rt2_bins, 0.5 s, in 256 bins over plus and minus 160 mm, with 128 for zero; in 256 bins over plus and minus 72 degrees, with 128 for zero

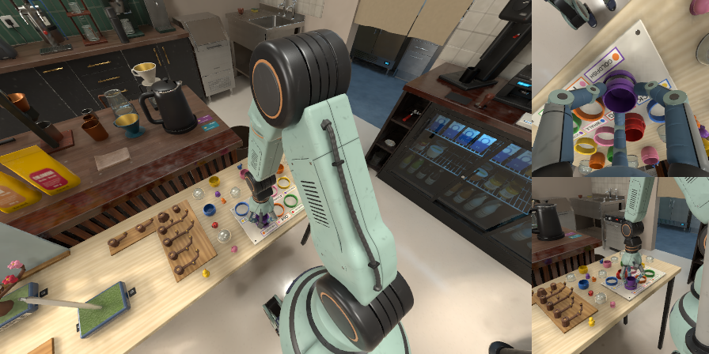R 336 -7 59, 0 -1 -100, 90 45 0, 46, tips 0 -31 146, 26 15 146, -28 15 146. Base. Camera 35 169 754, 52 -34 -78, -54 -84 0

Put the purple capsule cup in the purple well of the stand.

0 128 128 120 128 128 128 199 128 128 128 129 127 128 128 128 128 128 128 128
